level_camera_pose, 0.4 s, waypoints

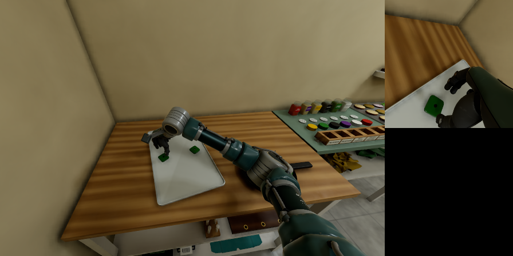R -132 458 444, 1 100 -1, -67 1 74, 48, tips 15 15 125, 23 78 125, 6 78 125, -10 40 66, -21 39 59. Base. Head -14 37. Camera 1373, 0 61 79, 100 0 0
R467614361501600499433501574048t500500500i500500500m500500500r500500500l500500500 B500500500 E500500

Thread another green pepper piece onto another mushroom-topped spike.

R467624360501600499433501574048t500499500
